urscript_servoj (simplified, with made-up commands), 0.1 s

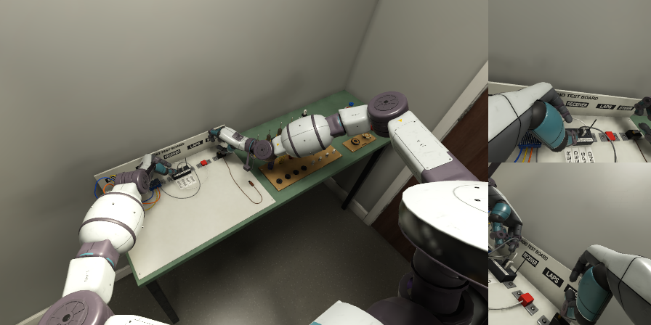R joints 113 33 -121 88 -33 -37 133, 931 -40 903, 63 29 -72, 66 30 69, 9, tips 24 37 133, 26 79 135, 9 54 92. L joints 99 47 -90 78 93 -24 48, 912 182 892, 3 -70 -71, -99 -12 8, 9, tips 22 -37 153, 23 -79 155, 9 -54 93. Torso joints 455. Base. Camera 178 356 1769, 52 -39 -76, -55 -83 5
right: servoj([1.9691, 0.5737, -2.1061, 1.5300, -0.5736, -0.6513, 2.3237])
right: rq_move(236)
right: set_thumb([0.024, 0.037, 0.133])
right: set_index([0.026, 0.079, 0.135])
right: set_middle([0.009, 0.054, 0.092])
left: servoj([1.7248, 0.8163, -1.5625, 1.3593, 1.6164, -0.4267, 0.8389])
left: rq_move(237)
left: set_thumb([0.022, -0.037, 0.153])
left: set_index([0.023, -0.079, 0.155])
left: set_middle([0.009, -0.054, 0.093])
set_torso([0.455])
set_base([0.000, 0.000, 0.0000])

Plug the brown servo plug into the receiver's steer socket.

right: servoj([1.9682, 0.5736, -2.1059, 1.5287, -0.5742, -0.6507, 2.3245])
right: set_middle([0.009, 0.054, 0.093])
left: servoj([1.7273, 0.8320, -1.5438, 1.3621, 1.6442, -0.4503, 0.8071])
left: set_thumb([0.022, -0.038, 0.153])
